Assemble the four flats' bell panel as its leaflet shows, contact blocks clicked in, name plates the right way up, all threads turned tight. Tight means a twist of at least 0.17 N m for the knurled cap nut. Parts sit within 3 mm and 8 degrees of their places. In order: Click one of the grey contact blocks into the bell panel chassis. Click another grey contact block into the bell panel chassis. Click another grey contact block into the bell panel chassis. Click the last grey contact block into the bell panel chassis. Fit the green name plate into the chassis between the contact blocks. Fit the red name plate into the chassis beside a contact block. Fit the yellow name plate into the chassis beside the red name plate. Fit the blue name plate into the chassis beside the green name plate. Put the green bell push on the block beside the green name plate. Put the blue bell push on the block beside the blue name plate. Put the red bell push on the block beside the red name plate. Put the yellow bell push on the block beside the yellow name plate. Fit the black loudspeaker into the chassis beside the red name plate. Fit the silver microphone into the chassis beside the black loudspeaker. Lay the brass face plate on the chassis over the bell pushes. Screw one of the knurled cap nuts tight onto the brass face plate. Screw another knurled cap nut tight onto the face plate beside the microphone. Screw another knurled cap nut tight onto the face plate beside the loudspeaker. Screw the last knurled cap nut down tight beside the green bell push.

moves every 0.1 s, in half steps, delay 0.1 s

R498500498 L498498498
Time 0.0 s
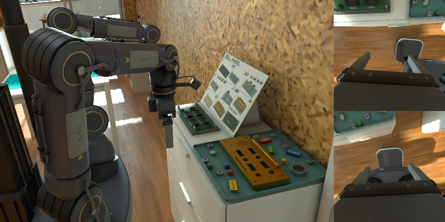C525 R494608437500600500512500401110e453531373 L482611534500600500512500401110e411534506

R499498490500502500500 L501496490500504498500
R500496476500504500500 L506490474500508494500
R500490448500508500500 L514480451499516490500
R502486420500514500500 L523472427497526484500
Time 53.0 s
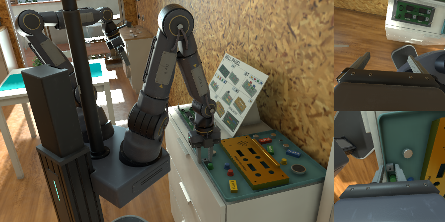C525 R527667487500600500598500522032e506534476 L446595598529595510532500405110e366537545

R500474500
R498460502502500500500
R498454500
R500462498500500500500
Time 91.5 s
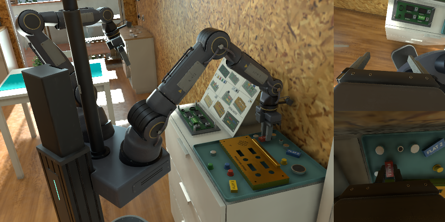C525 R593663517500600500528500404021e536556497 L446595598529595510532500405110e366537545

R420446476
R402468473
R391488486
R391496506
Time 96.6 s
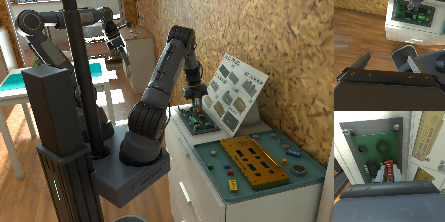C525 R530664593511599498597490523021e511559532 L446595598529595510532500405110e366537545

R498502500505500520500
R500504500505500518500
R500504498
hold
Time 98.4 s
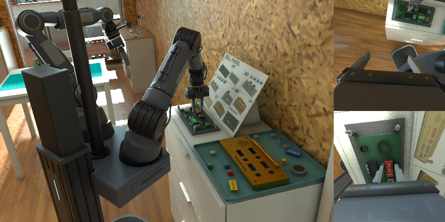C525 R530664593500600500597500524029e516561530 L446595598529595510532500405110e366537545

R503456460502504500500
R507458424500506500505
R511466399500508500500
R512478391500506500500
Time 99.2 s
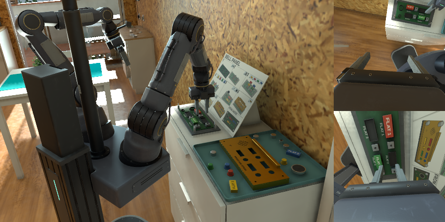C525 R533654563500600501599500517034e516544505 L446595598529595509532500405110e366537545

R512498387500506500500
R510498384500506500500
R512500385498508500500
R512500387498508500500
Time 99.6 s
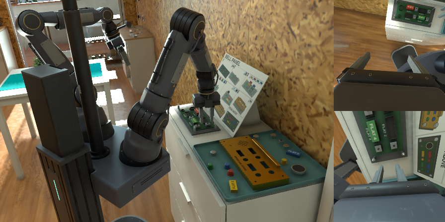C525 R536654540500600501599500512034e515539489 L446595598529595509532500405110e366537545

R512498389500506500500
R510498388500506500500
R510500386498506500500
R510500384498508500500
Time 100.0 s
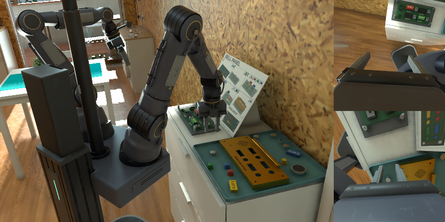C525 R538654518500600501600500508034e510536474 L446595598529595509532500405110e366537545

R512498387500506500500
R512498389500506500500
R512500389498506500500
R512500387498508500500
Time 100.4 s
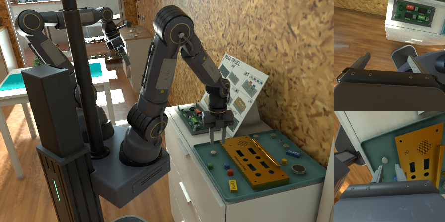C525 R541654494500600501600500503034e503535462 L446595598529595509532500405110e366537545

R512500391498506500500
R512500387500506500500
R512502391498506500500
R512504393498508500500
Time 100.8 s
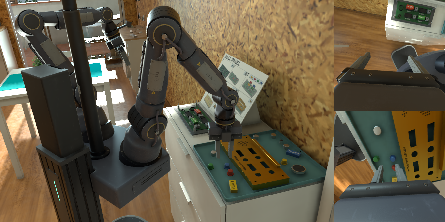C525 R543654471500600501600500498034e497534457 L446595597529595510532500405110e366537545

R511506407498506500500
R507508424500504500500
R506510450
R502510470498502500500
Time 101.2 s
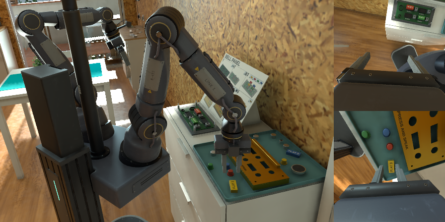C525 R545655452500600501600500494034e498534458 L446595597529595510532500405110e366537545

R501506488
hold
hold
hold
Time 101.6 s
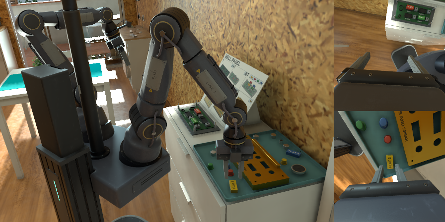C525 R546657448500600500600500493034e501535459 L446595597529595510532500405110e366537545

hold
R500500502
R500500504
R498500504
R498500502
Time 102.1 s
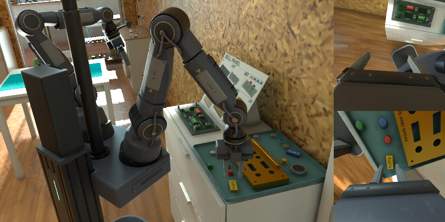C525 R546657449500600500600500493034e501535459 L446595597529595510532500405110e366537545

hold
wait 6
R498498498
hold
hold
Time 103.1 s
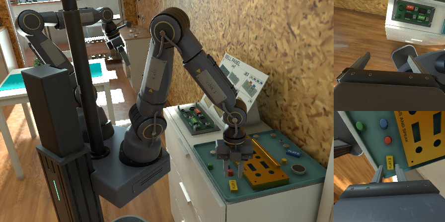C525 R546657449500600500600500493034e501535459 L446595597529595510532500405110e366537545

hold
R500512498
R502526498
R502538498
R502540498
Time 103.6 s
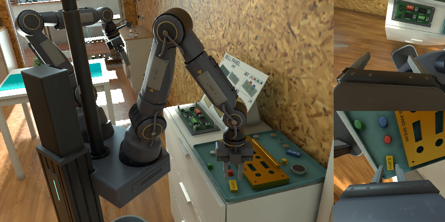C525 R546660448500600500600500493034e505536460 L446595597529595510532500405110e366537545

R500536498
R498524498
hold
hold
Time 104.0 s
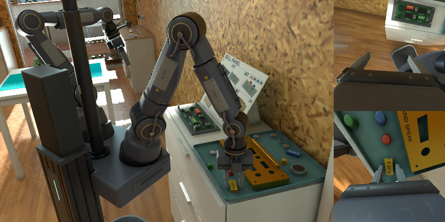C525 R546667448500600500600500493034e513539463 L446595597529595510532500405110e366537545

hold
R500500500500502500466
hold
R500500500500500500500
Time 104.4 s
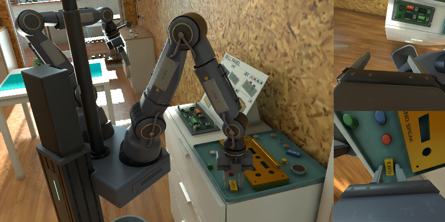C525 R546667448500600500600500493034e514539463 L446595597529595510532500405110e366537545

hold
hold
hold
hold
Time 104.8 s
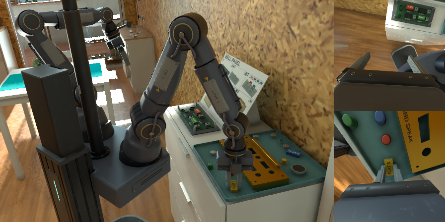C525 R546667448500600500600500493021e514539463 L446595597529595510532500405110e366537545

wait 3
R498484500500504500500
R498466506500512500500
R494452532500528500500
R486448559500542500500
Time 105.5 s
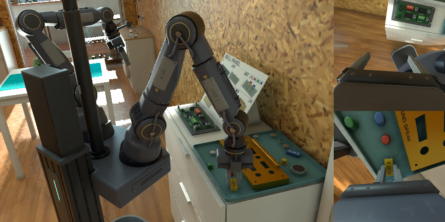C525 R546664448500600500599500489021e510537462 L446595597529595510532500405110e366537545

R482458581500552500500
R479468597500558500500
R479482603500560500500
R476488609502562500500
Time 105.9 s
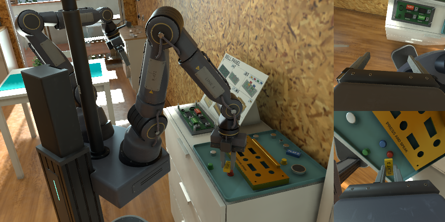C525 R543656464500600500590500457021e497534457 L446595597529595510532500405110e366537545

R476492611502564500500
R476496611502564500500
R476498613502564500500
R476500611502562500500
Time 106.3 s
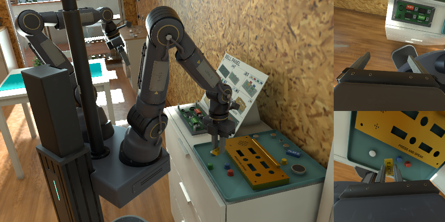C525 R539654486501600499563499423021e498534458 L446595597529595510532500405110e366537545

R476500613502564500500
R476500613502564502500
R478500615502564502500e527502576
R478500613502564500500e518502584
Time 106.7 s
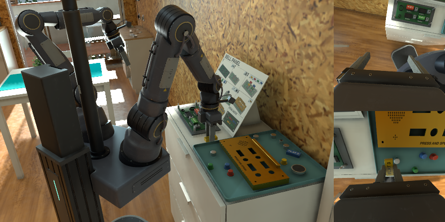C525 R534654508501600499525499403021e506535468 L446595598529595510532500405110e366537545

R476500611502562500500
R476498611502564500500
R478500611502564500500
R478500611502562500500
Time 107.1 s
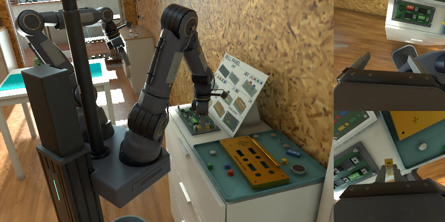C525 R529654532500600499481499402021e508536485 L446595598529595510532500405110e366537545

R478500609502562500500
R478498611502562500500
R476500609502562500500
R476502611502562500500
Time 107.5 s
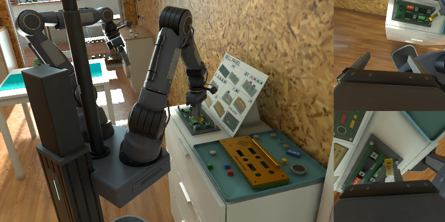C525 R524654557500600500437500423021e504540508 L446595598529595510532500405110e366537545

R478506609500562500500
R478508605500560500500
R481514595502554498500
R484518577502546498500
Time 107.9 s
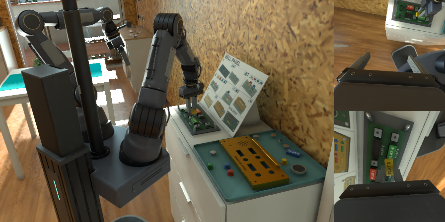C525 R520655577500600499412499452021e499546522 L446595598529595510532500405110e366537545

R490522549502532500500
R494522524502520500500
R500514506502510500500
hold
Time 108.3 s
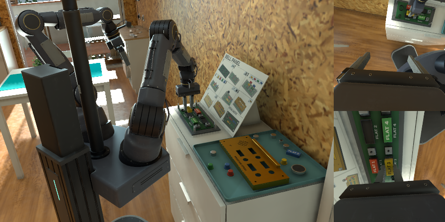C525 R518660589500600500403500476021e495552532 L446595598529595510532500405110e366537545

hold
hold
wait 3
R500498496
hold
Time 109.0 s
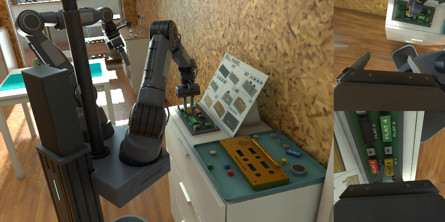C525 R518660589500600500403500477021e495552532 L446595598529595510532500405110e366537545

hold
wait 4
R500508498497500488500
R500516500496498478500
R498516500495498482500
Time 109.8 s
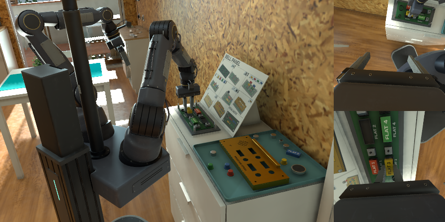C525 R518661589502600500403502477021e493553533 L446595598529595510532500405110e366537545

R498510498
R500506496500500498500
R500504498
R496502500
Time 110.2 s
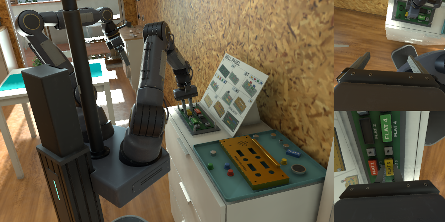C525 R518663589511599498403510476021e488554536 L446595598529595510532500405110e366537545

R494500504502500502500
R494502502503500512500
R498502500505500520500
R498504500503500516500
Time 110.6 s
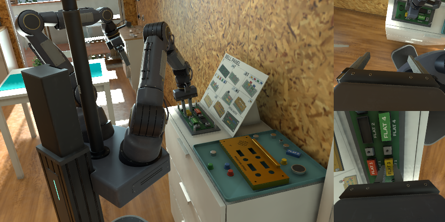C525 R518664589508600498403508476021e490554536 L446595598529595510532500405110e366537545

R500504498501500508500
hold
hold
hold
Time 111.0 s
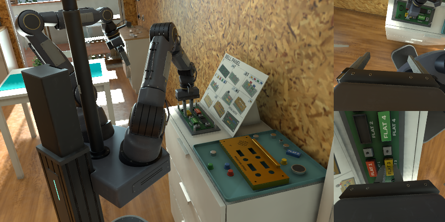C525 R518665589500600500403500476021e495555535 L446595598529595510532500405110e366537545

R500500498500500500510
R500498498500500500508
hold
hold
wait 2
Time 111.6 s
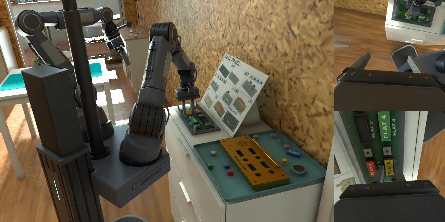C525 R518665589500600500403500476029e495555535 L446595598529595509532500405110e366537545

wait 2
R500482496
R503466490500498500505
R517454461498492500500
R531456428496488498500
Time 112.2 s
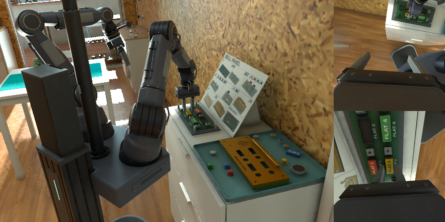C525 R518660588500600500403500475029e495553533 L446595598529595509532500405110e366537545

R543464405496486498500
R546476395496486498500
R548488391496486498500
R548494389494486498500e529472434
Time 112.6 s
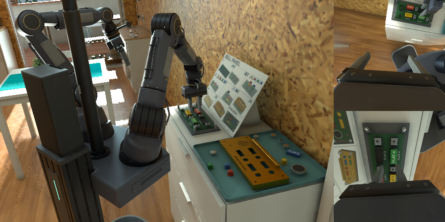C525 R527654569502600497406501466034e498544521 L446595598529595509532500405110e366537545

R550496391494484498500
R554498396494484498500
R557500398496486496500
R561500398496486496500
